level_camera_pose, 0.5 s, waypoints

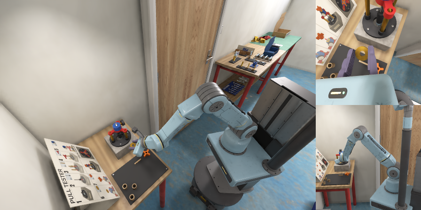R -155 704 475, -77 54 34, 30 -16 94, 32. Base. Camera 870, -1 66 75, 100 2 0
R461676369423554534530484594032 B500500500

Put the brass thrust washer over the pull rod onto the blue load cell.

R447656383422562509503489599000
